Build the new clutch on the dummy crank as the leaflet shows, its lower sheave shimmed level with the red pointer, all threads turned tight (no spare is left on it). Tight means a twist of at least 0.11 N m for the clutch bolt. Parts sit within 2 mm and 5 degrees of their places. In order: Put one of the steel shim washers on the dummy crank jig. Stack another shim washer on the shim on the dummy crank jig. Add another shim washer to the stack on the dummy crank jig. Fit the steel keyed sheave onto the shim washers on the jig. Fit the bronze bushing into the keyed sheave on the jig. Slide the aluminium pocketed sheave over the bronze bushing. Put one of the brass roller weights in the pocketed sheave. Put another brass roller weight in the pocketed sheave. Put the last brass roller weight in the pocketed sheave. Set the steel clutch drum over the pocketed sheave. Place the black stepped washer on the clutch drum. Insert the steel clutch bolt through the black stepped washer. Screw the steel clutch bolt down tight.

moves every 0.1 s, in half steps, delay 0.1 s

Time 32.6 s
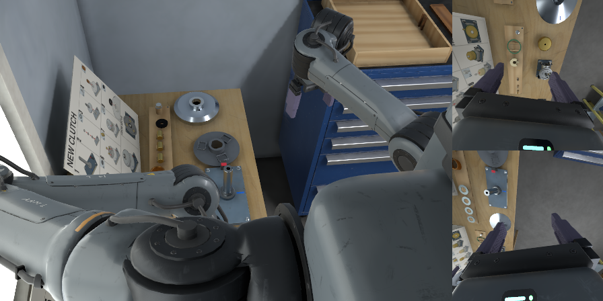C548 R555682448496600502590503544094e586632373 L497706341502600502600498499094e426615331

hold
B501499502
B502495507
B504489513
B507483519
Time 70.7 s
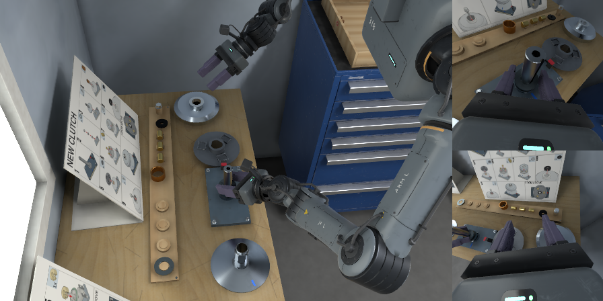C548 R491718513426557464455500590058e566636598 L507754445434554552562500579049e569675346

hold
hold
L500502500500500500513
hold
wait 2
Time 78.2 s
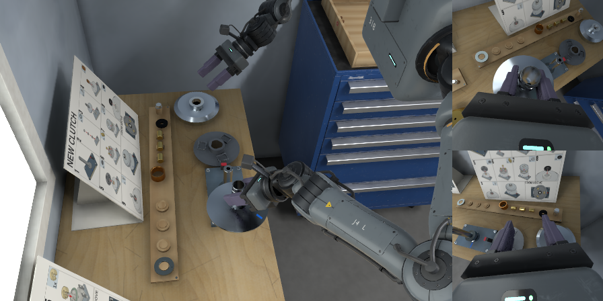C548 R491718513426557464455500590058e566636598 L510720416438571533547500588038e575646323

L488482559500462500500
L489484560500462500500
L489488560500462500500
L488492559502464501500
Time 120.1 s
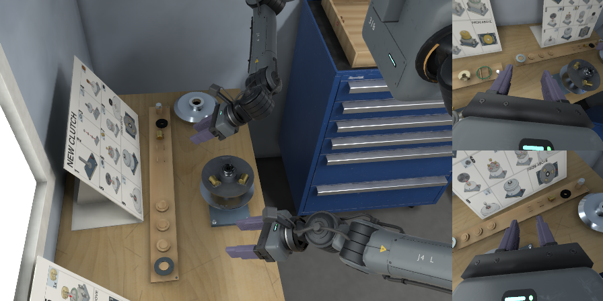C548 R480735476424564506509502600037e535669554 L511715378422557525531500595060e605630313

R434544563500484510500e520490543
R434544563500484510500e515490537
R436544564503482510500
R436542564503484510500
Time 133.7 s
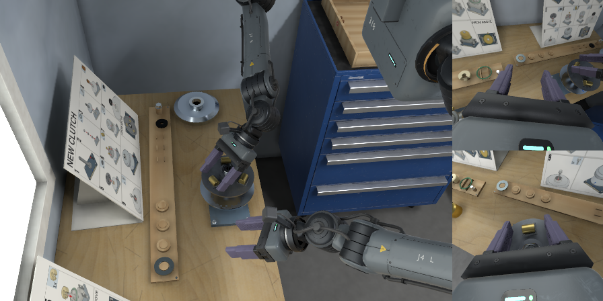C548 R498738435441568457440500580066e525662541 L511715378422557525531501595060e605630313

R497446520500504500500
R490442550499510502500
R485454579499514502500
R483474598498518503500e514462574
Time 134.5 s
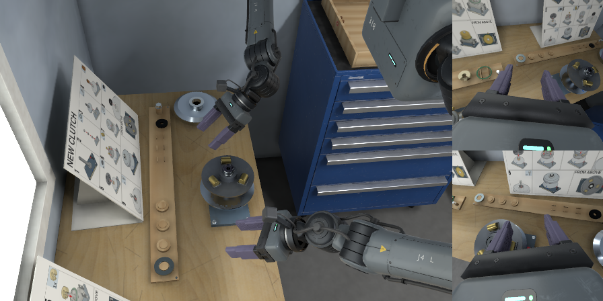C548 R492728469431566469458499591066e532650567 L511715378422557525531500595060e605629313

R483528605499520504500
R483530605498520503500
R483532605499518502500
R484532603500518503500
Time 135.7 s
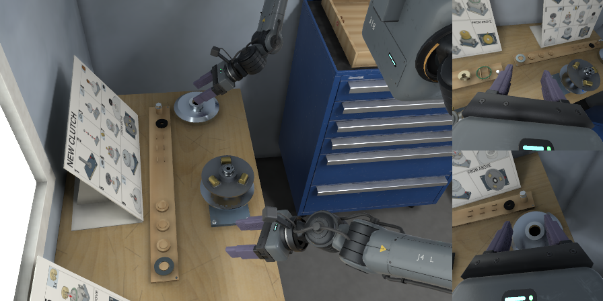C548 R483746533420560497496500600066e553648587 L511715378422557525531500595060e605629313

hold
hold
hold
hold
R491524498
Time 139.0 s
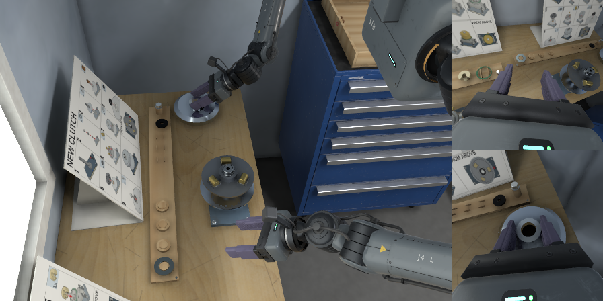C548 R480757533420560498497500600050e549654582 L511715378422557525531501595060e605630313

R508450466500492500500
R512436441499488502500
R521436420499484502500
R526440404500480500500
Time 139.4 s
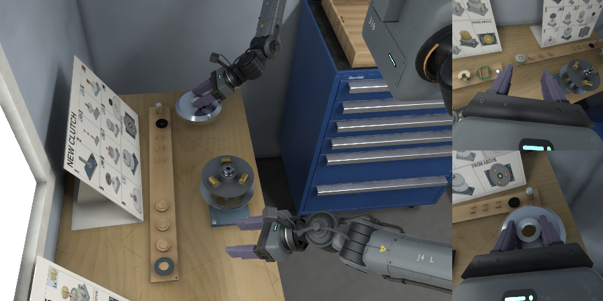C548 R485744518421560489486500599050e549650584 L511715378422557525531501595060e605630313

R527444402500478500500e480490490
R524448403499478502500
R525450401499478502500
R528452401500478500500
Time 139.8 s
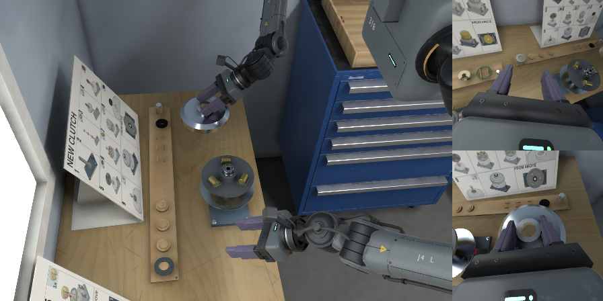C548 R490734499423560478472500596050e545649581 L511715378422557525531501595060e605630313

R528452401499478502500
R528452401499478502500e467502467
R529454399498478499500e462496464
R528456398498478499500
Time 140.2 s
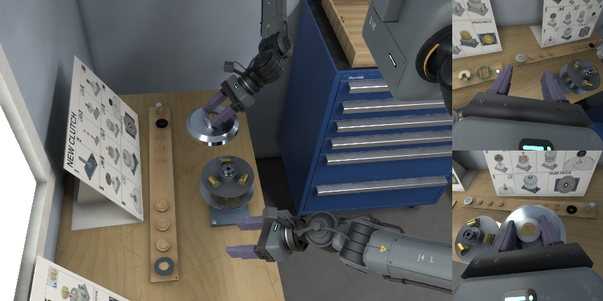C548 R496724477428560465456500590050e538649574 L511715378422557525531501595060e605629313

R530460397499476502500
R530466397499476502500
R530474397500478500500
R527490405500480500500
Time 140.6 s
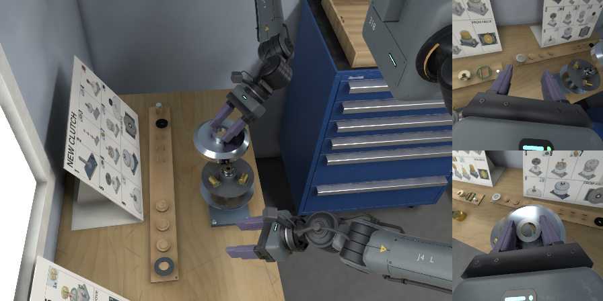C548 R504717452436560452440500580050e530652563 L511715378422557525531501595060e605630313

R525508418500482500500e474518442
R517526448500488500500e482516454
R508532476500494500500
R502522494
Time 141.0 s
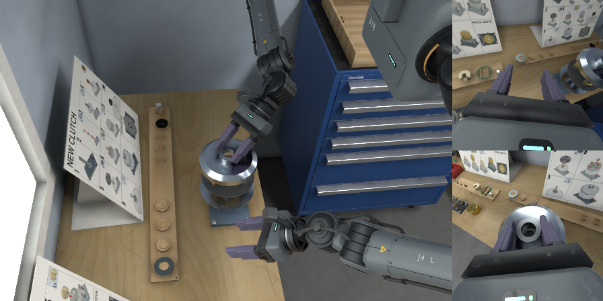C548 R507722442440560447434500575050e526656553 L511715378422557525531501595060e605630313

R500506500
hold
hold
R500500500499498502500
R500502500
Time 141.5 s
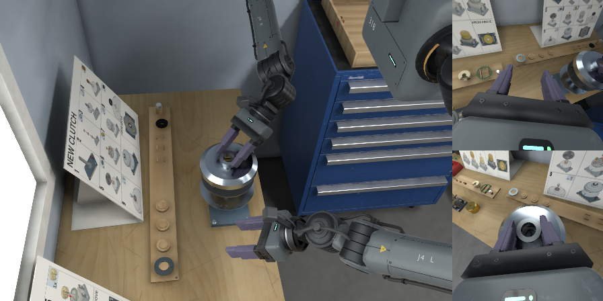C548 R507723441440560447434500575050e526656553 L511715378422557525531501595060e605630313

R499504502
R500504500
R500506500
R500506500
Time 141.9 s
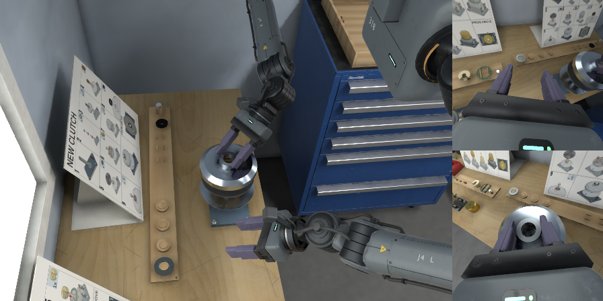C548 R507725442440560447433500574050e526657552 L511715378422557525531500595060e605630313

R500510500
R500514500
R500516500
R499514502
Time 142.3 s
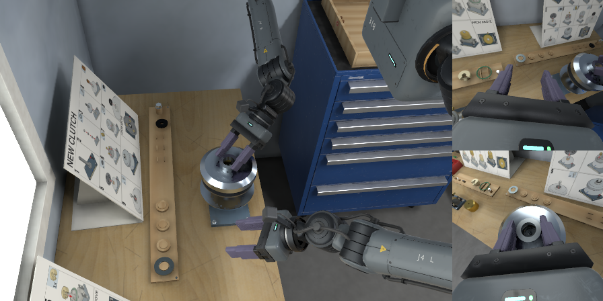C548 R507728441440560446433500574050e527658551 L511715378422557525531501595060e605630313

R499512502
R500512500
R500510500
R500510500
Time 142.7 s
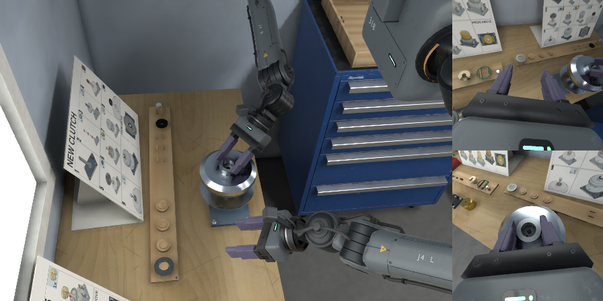C548 R507731442440560447433500574050e527660550 L511715378422557525531501595060e605630313

R500506500
R500504500
hold
hold
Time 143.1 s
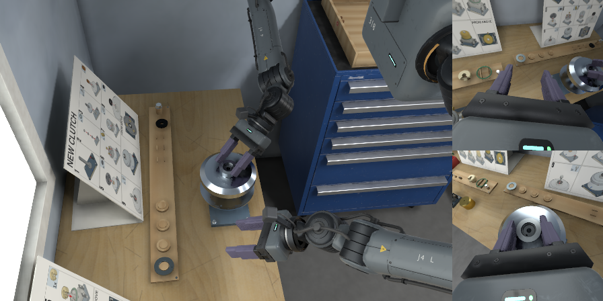C548 R507733441440560446433500574050e527660550 L511715378422557525531501595060e605630313

R500502500500500500510
R500502500500500500508
hold
hold
hold
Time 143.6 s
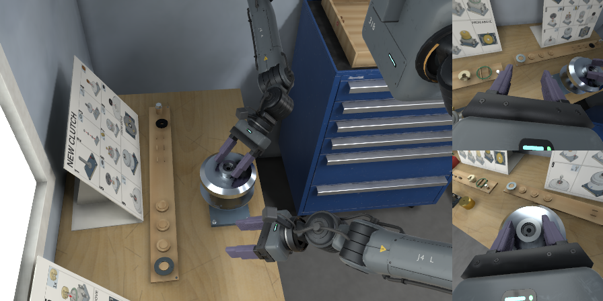C548 R507733441440560446433500574058e527660550 L511715378422557525531501595060e605630313

hold
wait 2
R498472503
R493444510500502500500
R479432527500508500500
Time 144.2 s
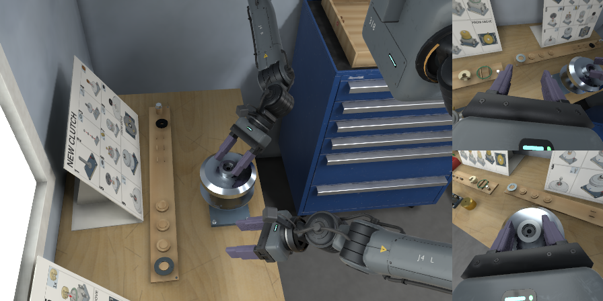C548 R506727442440560447434500575058e527658553 L511715378422557525531501595060e605630313

R467438543499512502500
R451460564499516502500
R441488578499520502500
R438512584499520502500e520482543
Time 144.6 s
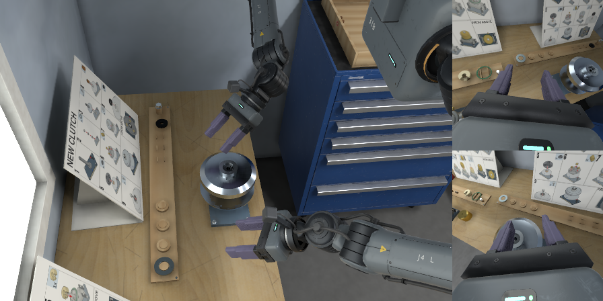C548 R496718456434559454443500582058e530651564 L511715378422557525531500595060e605630313

R440528582499520502500e519488535
R441538581499520502500e519498525
R442542579500520503500
R445546576500520503500
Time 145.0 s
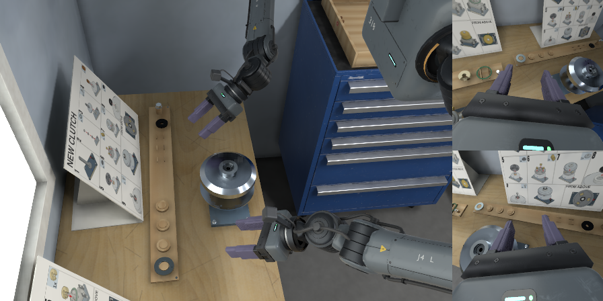C548 R483726473426558464456500590058e534650570 L511715378422557525531501595060e605629313

R445548576499520502500
R445550576498520503500
R445548576499520504500
R446548577499518502500
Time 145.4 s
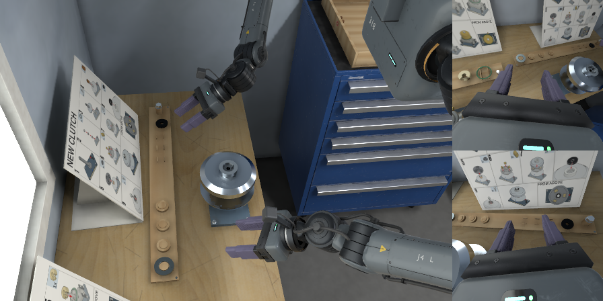C548 R469738492420555477472500596058e537653572 L511715378422557525531501595060e605629313

R446548577499518502500e502510497
R447548576500520503500
R449544570499518502500
R462536554500514500500
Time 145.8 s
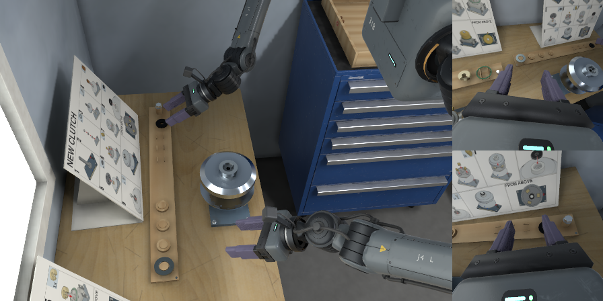C548 R459747506417554486483501599058e538656570 L511715378422557525531501595060e605630313

R475524539500510500500
R488512519500506500500
hold
R500500500
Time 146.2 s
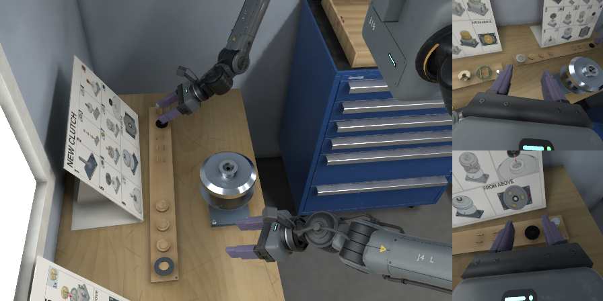C548 R456751512417554490488500599058e538658569 L511715378422557525531501595060e605630313

hold
R498504499500500500493
R493526502
R488546503
R490546503
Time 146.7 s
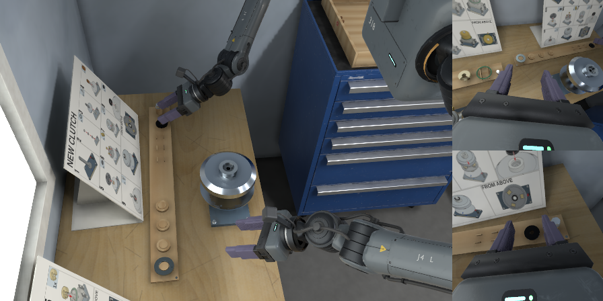C548 R454755512417554490488500599051e538661566 L511715378422557525531501595060e605630313

R497538500500500500497
R500522500
hold
hold
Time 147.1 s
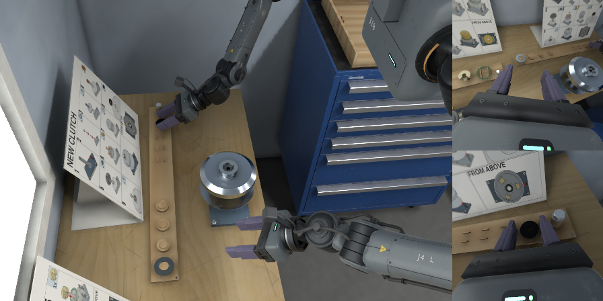C548 R454761512417554490488500599048e538665563 L511715378422557525531501595060e605630313

hold
R500500500500500500493
hold
R500500500500500500493
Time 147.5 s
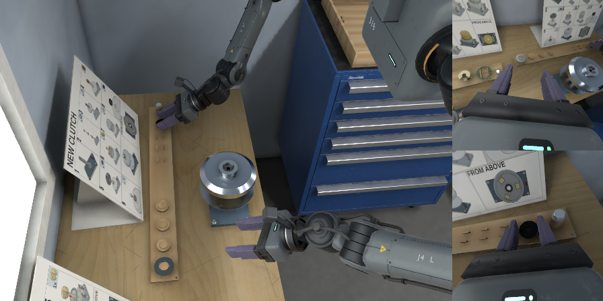C548 R454761512417554490488500599041e538665563 L511715378422557525531501595060e605630313

hold
hold
hold
R510474487500496500493
R522450471500492500504
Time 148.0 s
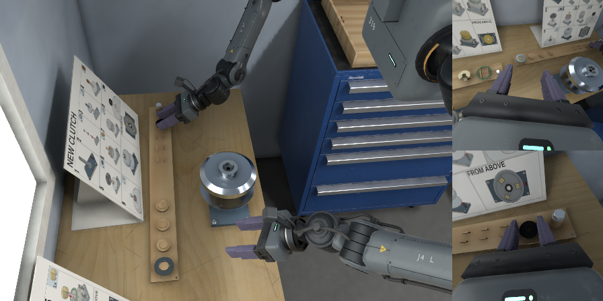C548 R455757510417554488486500599039e538663564 L511715378422557525531501595060e605630313

R538440451500488500500
R552442429500482500500e494470518
R562448416500480500500e491474508
R562452416500478500500e492482504
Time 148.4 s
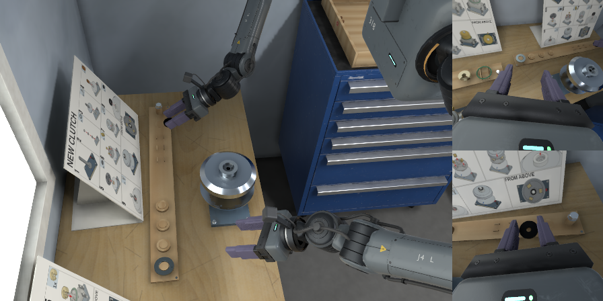C548 R465746497419555479475500597039e537657569 L511715378422557525531501595060e605629313

R562454416499478502500e493490500
R564454416499478502500e491494496
R566456414500478500500e488496489
R564458413500478500500e485496483
